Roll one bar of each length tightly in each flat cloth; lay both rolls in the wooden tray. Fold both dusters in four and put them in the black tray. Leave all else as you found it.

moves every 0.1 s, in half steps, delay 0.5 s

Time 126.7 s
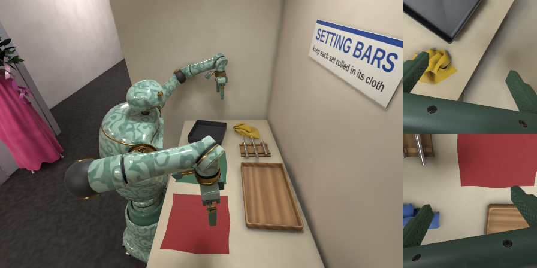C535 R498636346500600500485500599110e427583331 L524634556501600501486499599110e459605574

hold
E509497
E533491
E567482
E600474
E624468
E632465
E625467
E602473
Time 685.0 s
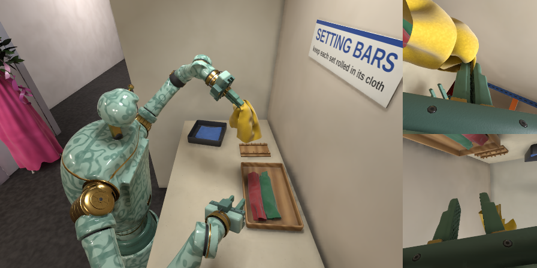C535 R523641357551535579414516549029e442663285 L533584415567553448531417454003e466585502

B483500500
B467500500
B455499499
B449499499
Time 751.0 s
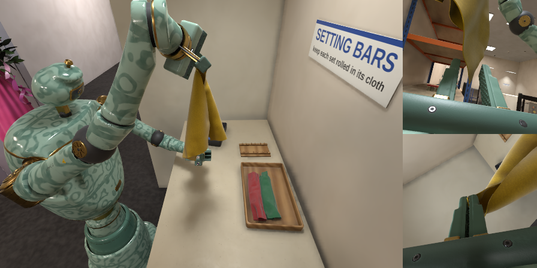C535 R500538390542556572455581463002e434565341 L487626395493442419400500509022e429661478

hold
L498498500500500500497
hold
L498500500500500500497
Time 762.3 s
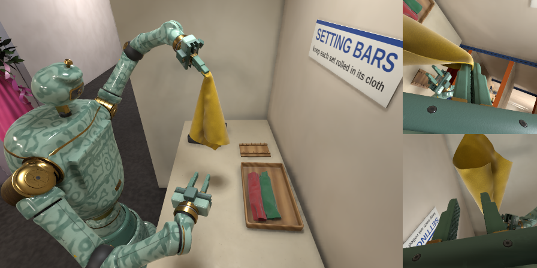C535 R494621369532497595405500532031e414660319 L502553423557553437521417449002e417547500

hold
hold
hold
hold
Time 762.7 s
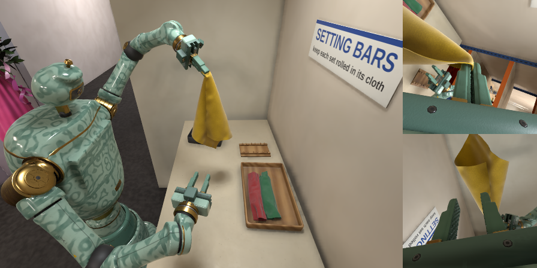C535 R494621369532497595405500532031e414660319 L502553423557553437521417449002e417547500

hold
hold
hold
hold
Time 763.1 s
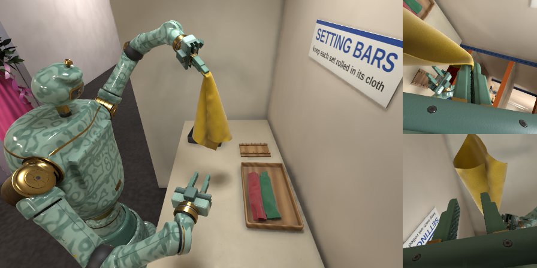C535 R494621369532497595405500532031e414660319 L502553423557553437521417449002e417547500

hold
hold
hold
hold
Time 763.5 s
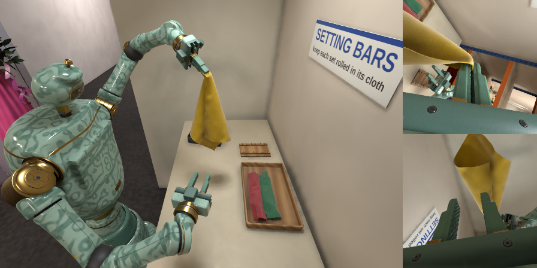C535 R494621369532497595405500532031e414660319 L502553423557553437521417449002e417547500

hold
hold
hold
hold
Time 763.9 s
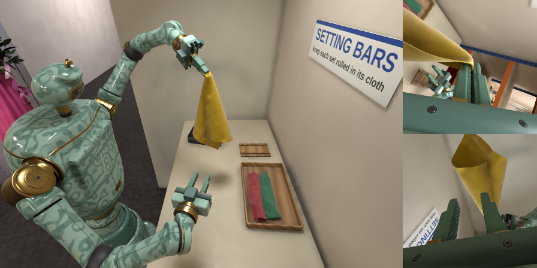C535 R494621369532497595405500532031e414660319 L502553423557553437521417449002e417547500

hold
hold
hold
hold
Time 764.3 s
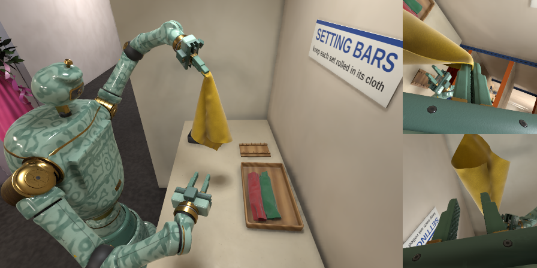C535 R494621369532497595405500532031e414660319 L502553423557553437521417449002e417547500

hold
hold
hold
hold
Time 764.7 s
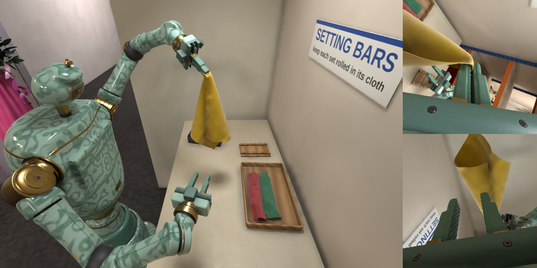C535 R494621369532497595405500532031e414660319 L502553423557553437521417449002e417547500

hold
hold
hold
hold
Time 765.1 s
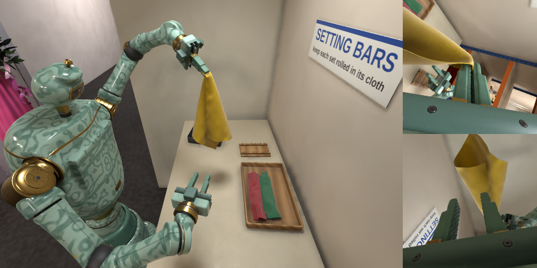C535 R494621369532497595405500532031e414660319 L502553423557553437521417449002e417547500

hold
hold
hold
hold
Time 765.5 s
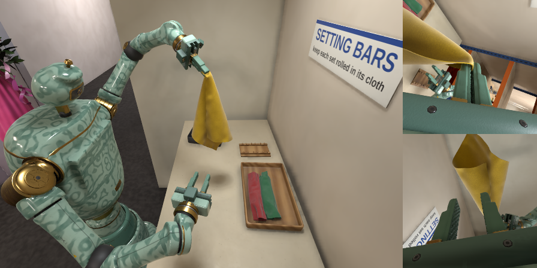C535 R494621369532497595405500532031e414660319 L502553423557553437521417449002e417547500

hold
hold
hold
hold
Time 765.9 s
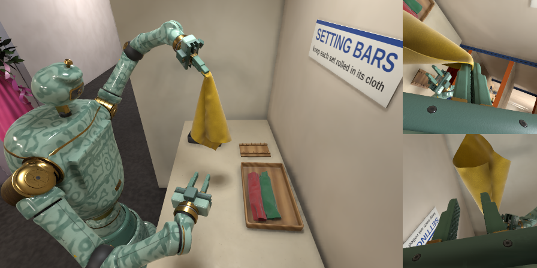C535 R494621369532497595405500532031e414660319 L502553423557553437521417449002e417547500

hold
hold
hold
hold
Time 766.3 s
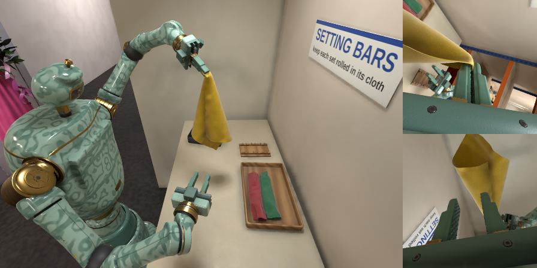C535 R494621369532497595405500532031e414660319 L502553423557553437521417449002e417547500

hold
hold
hold
hold
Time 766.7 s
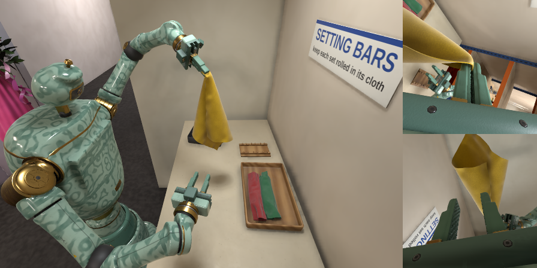C535 R494621369532497595405500532031e414660319 L502553423557553437521417449002e417547500

hold
hold
hold
hold
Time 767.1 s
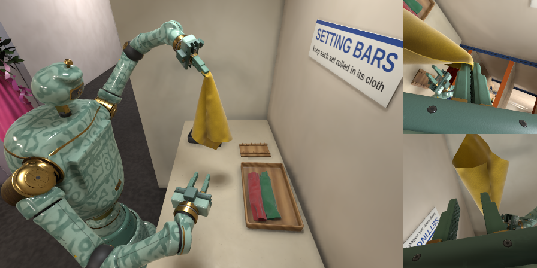C535 R494621369532497595405500532031e414660319 L502553423557553437521417449002e417547500

hold
L496500500502500502500
L490504505510502507500
L485506509519502513500e507496484
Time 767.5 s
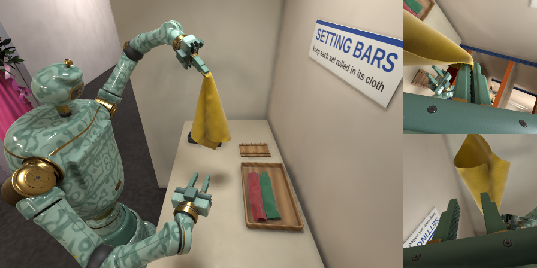C535 R494621369532497595405500532031e414660319 L502553423557553437521417449002e417547500

L481508509523502515500e508494475
L479510509525504516500e508492471
L479508511525504516500e508492467
L479506511525504516500e506490464
L479508511525504514500
L479506511525504514500
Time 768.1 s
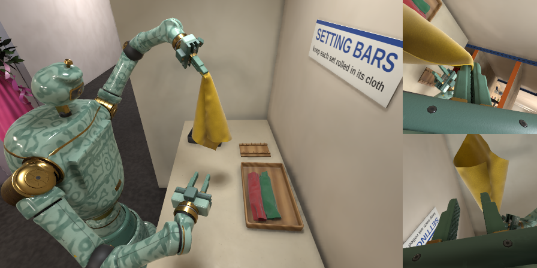C535 R494621369532497595405500532031e414660319 L500554424553562442526423442002e418546497

L479508511525504514500e509494459
L479508511525504516500e511496457
L481508511525502516500e511498455
L481506509525504514500e509498455
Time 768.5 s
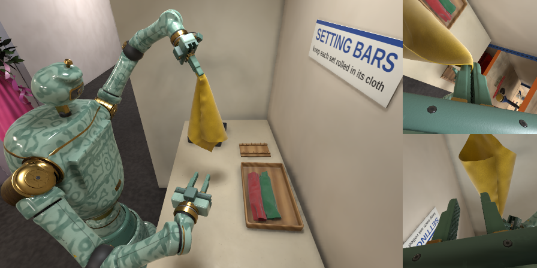C535 R494622369532497595405500532031e414660319 L495556426543577453532438429002e419544490

L482506505521510511500e508500463
R498498500 L486504503516518505500
L490504503512524501500
L494502502510526497500
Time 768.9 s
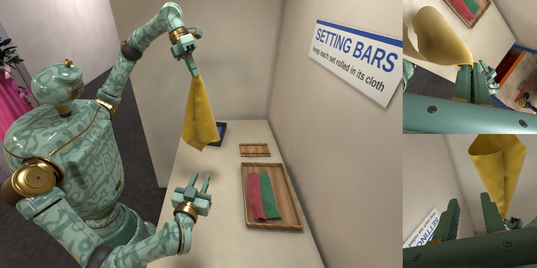C535 R494621369532497595405500532031e414660319 L491558429533588467536456418002e420543482

L496502500508526497500
L496500500508528497500
L494500500508528497500
L494500500506528496500
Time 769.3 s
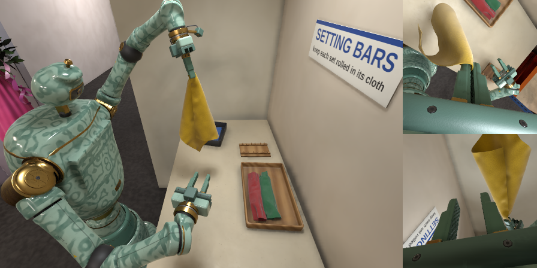C535 R494621369532497595405500532031e414660319 L488559430525594476533469411002e422543477

L494502500506528496500
L494502500508528497500
L494500500508530497500
L494500498508530497500
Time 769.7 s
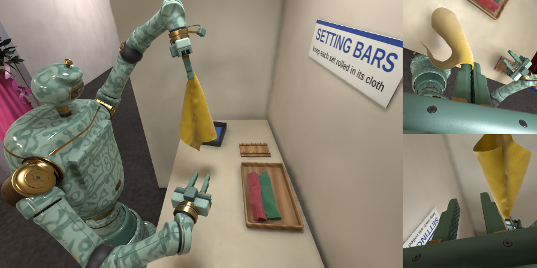C535 R494621369532497595405500532031e414660319 L487560430521595478512475404002e422543475

L496500500506528498500
L496502500506528498500
L496502500508528495500
L494502500508528495500
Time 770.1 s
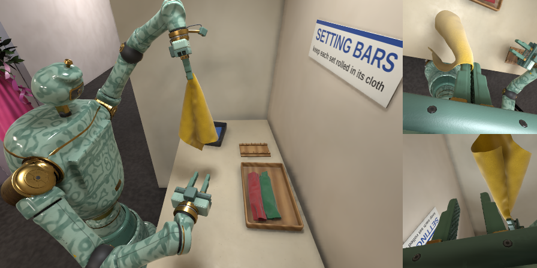C535 R494621369532497595405500532031e414660319 L487560430520596478494479402002e423543475

L494500500508528497500
L494500500506528498500
L496502498506528498500
L496502500508528495500
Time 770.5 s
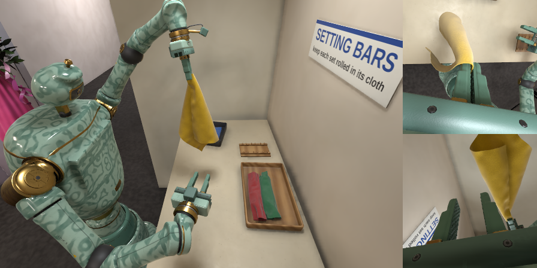C535 R494621369532497595405500532031e414660319 L486560430517596480473485405002e423544473

L496500500508528495500
L494500500508528497500
L494502500508528497500
L496502500508528497500
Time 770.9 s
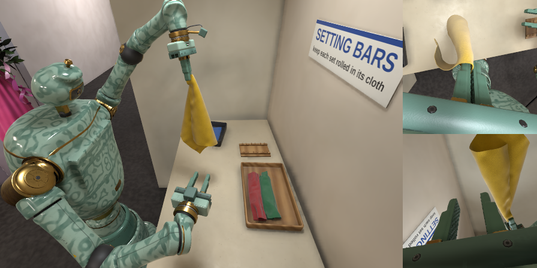C535 R494621369532497595405500532031e414660319 L485561430515597482451491413002e423544472

L496500500506528498500
L496500500506528498500
L494502500508528495500
L494502500508528495500
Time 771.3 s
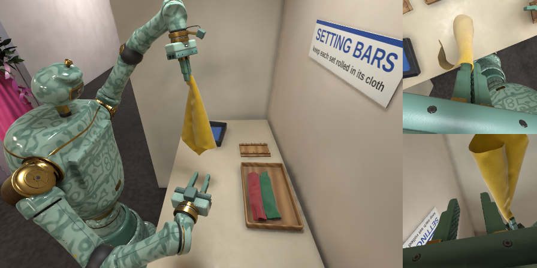C535 R494621369532497595405500532031e414660319 L484561430513598485434497425002e423544470

L496500500508528495500
L496500500506528498500
L496500498506528498500
L496502500508528497500
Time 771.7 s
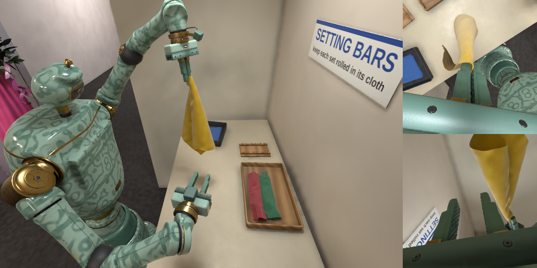C535 R494621369532497595405500532031e414660319 L484562430512598487422501438002e424544469

L496502500508528497500
L496500500508528497500
L496500500508528495500
L494500500506526496500
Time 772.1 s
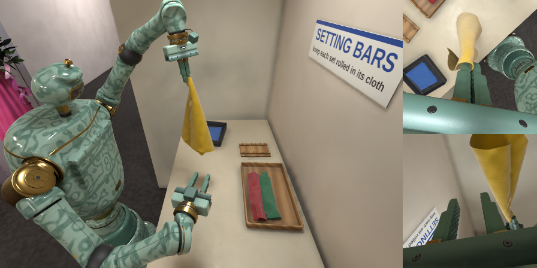C535 R494621369532497595405500532031e414660319 L483562430512599490411506455002e423544469

L496500500504518498500
hold
hold
hold
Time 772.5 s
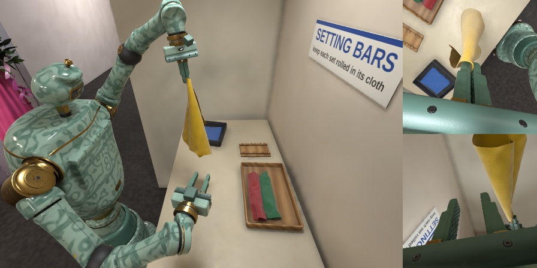C535 R494621369532497595405500532031e414660319 L482563430512599493403510477002e423543468

hold
hold
hold
hold
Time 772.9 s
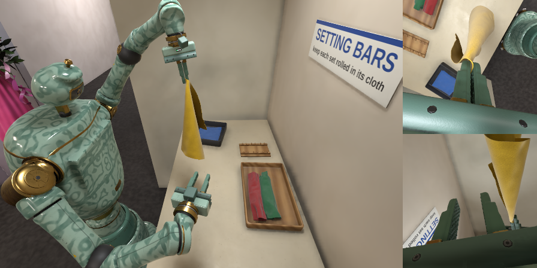C535 R494621369532497595405500532031e414660319 L482563430513599494401512488002e422543468

hold
hold
hold
hold
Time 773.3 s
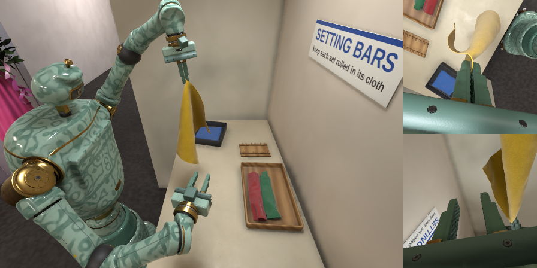C535 R494621369532497595405500532031e414660319 L482563430513599494401512488002e422543468

hold
hold
hold
hold
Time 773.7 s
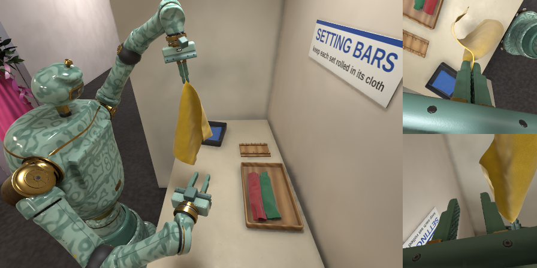C535 R494621369532497595405500532031e414660319 L482563430513599494402512488002e422543468

hold
hold
hold
hold
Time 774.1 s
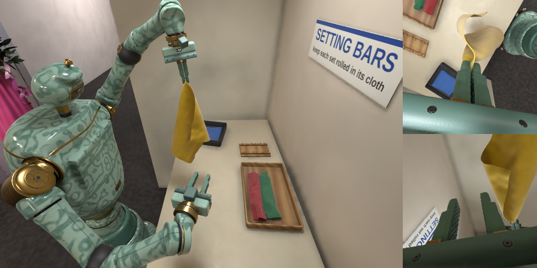C535 R494621369532497595405500532031e414660319 L482563430513599494402512488002e422543468

hold
hold
hold
hold
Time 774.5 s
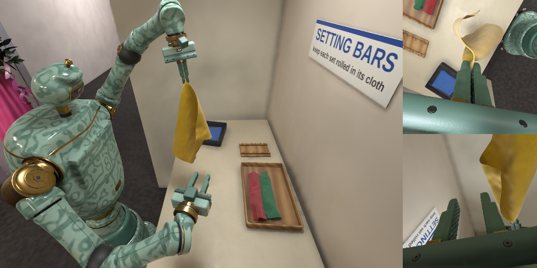C535 R494621369532497595405500532031e414660319 L482563430513599494402512488002e422543468

hold
hold
hold
hold
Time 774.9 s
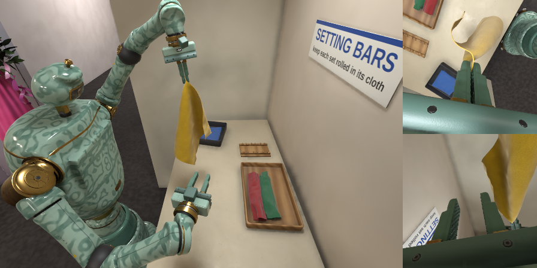C535 R494621369532497595405500532031e414660319 L482563430513599494402512488002e422543468

hold
hold
hold
hold
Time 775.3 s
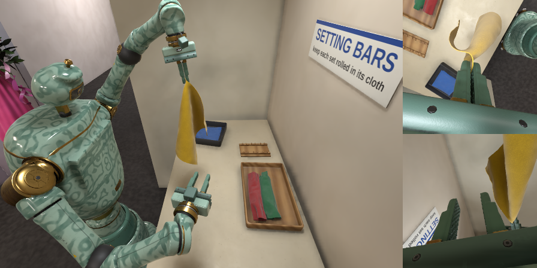C535 R494621369532497595405500532031e414660319 L482563430513599494402512488002e422543468

hold
hold
hold
hold
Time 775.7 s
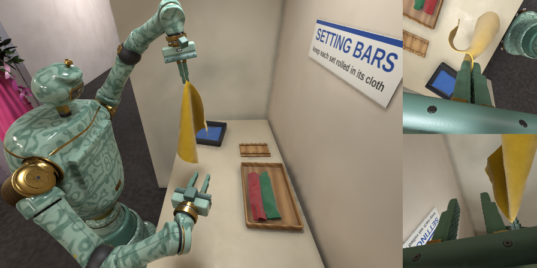C535 R494621369532497595405500532031e414660319 L482563430513599494402512488002e422543468

hold
hold
hold
hold
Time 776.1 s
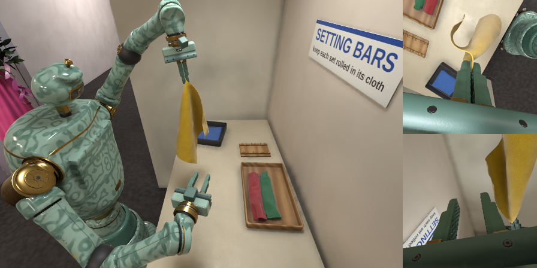C535 R494621369532497595405500532031e414660319 L482563430513599494402512488002e422543468

hold
hold
hold
hold
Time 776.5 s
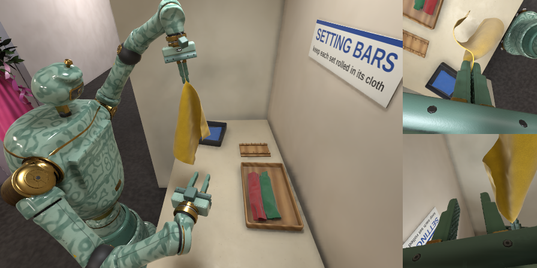C535 R494621369532497595405500532031e414660319 L482563430513599494402512488002e422543468

hold
hold
hold
hold
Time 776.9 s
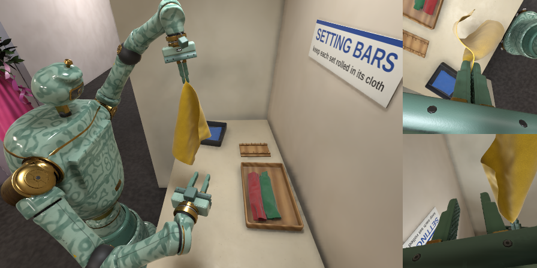C535 R494621369532497595405500532031e414660319 L482563430513599494402512488002e422543468

hold
hold
hold
hold
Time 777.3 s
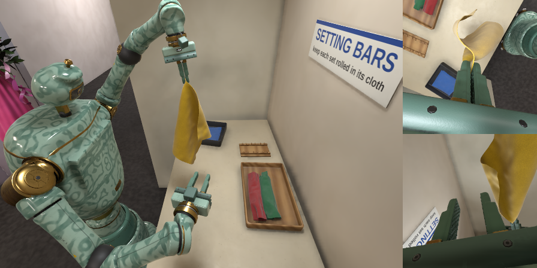C535 R494621369532497595405500532031e414660319 L482563430513599494402512488002e422543468

hold
hold
hold
hold
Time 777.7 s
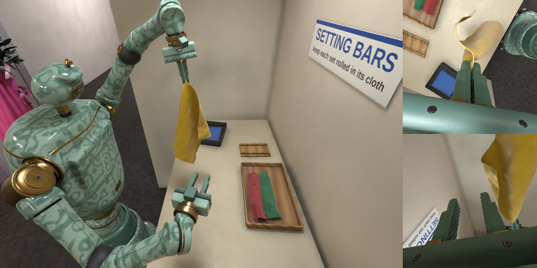C535 R494621369532497595405500532031e414660319 L482563430513599494402512488002e422543468

hold
hold
hold
hold
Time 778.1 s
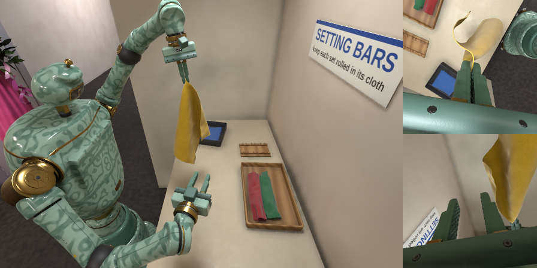C535 R494621369532497595405500532031e414660319 L482563430513599494402512488002e422543468

hold
hold
hold
hold
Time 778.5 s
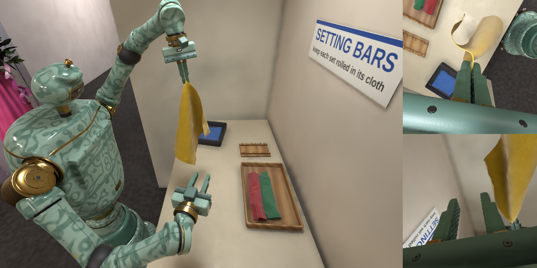C535 R494621369532497595405500532031e414660319 L482563430513599494402512488002e422543468

hold
hold
hold
hold
hold
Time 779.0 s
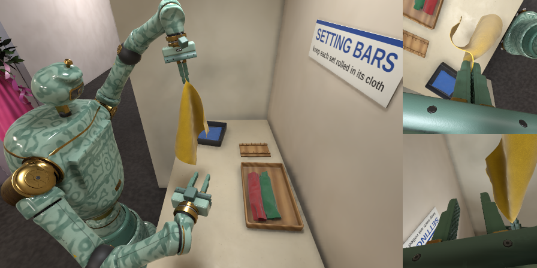C535 R494621369532497595405500532031e414660319 L482563430513599494402512488002e422543468

hold
hold
hold
hold
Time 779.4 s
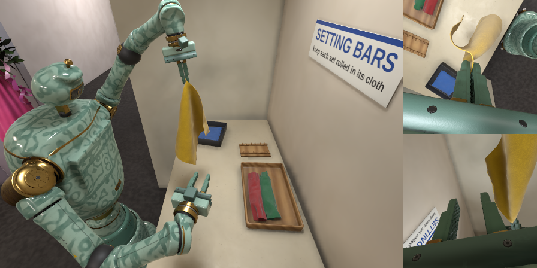C535 R494621369532497595405500532031e414660319 L482563430513599494402512488002e422543468

hold
hold
hold
hold
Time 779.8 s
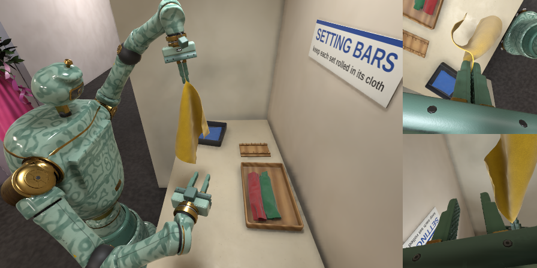C535 R494621369532497595405500532031e414660319 L482563430513599494402512488002e422543468

hold
hold
hold
R497494522502498500503
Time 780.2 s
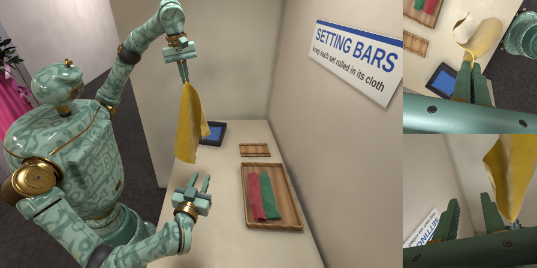C535 R494621369532497595405500532031e414660319 L482563430513599494402512488002e422543468

R495490544502496500504
R494488555502494500500
R495488552502494498505e514504531
R495490550502494498500e512504533
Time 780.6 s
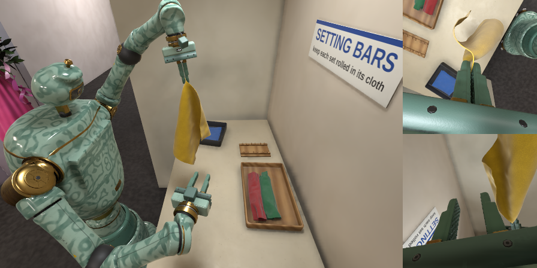C535 R494621369532497595405500532031e414660319 L482563430513599494402512488002e422543468

R495490552502494500500e512502531
R494488555502494500500
R494488555502494500503
R493488553502496500500
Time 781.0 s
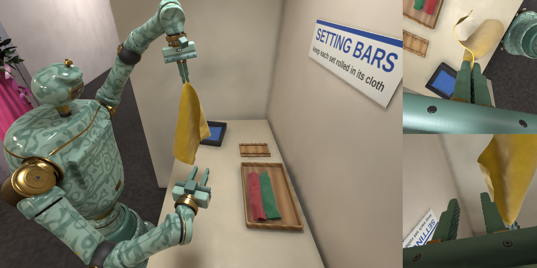C535 R493620376529496596404500529034e415661322 L482563430513599494402512488002e422543468

R493490553502496500500
R495488550504494498500
R495490548502494498500
R496492532
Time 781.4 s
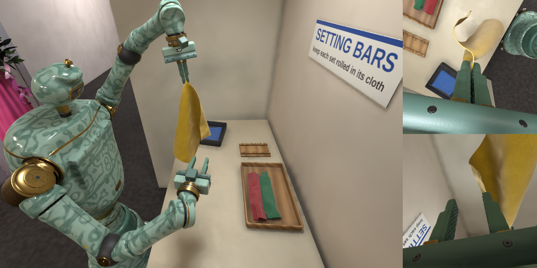C535 R492618387525494597403500525036e418661329 L482563430513599494402512488002e422543468

hold
hold
hold
hold
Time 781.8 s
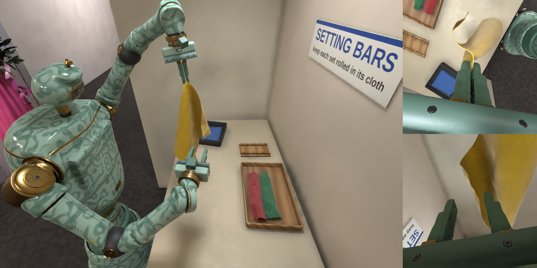C535 R491615399520491598402501520039e421661336 L482563430513599494402512488002e422543468

hold
hold
hold
hold
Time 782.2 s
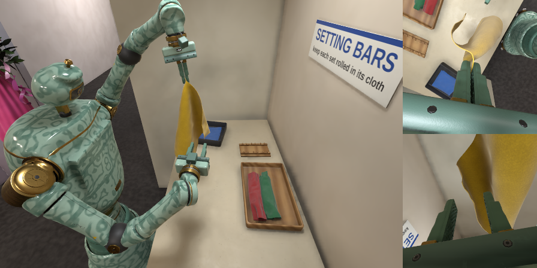C535 R491615402520492598402501520039e421661337 L482563430513599494402512488002e422543468

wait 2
R507498520490494503500
R516496537480488503497
R519496545476486504500
R515498541478488503500
R510498533486492503500
R506500526494498500496
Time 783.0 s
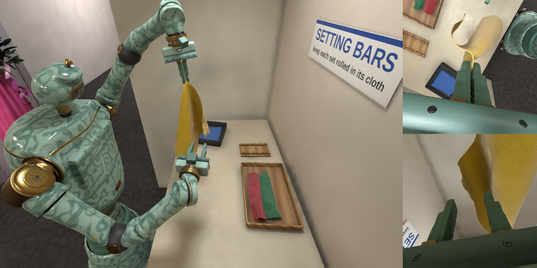C535 R491615402519492598402500519039e421661337 L482563430513599494402512488002e422543468

R503500522
R501500522
R501500522
R499502522
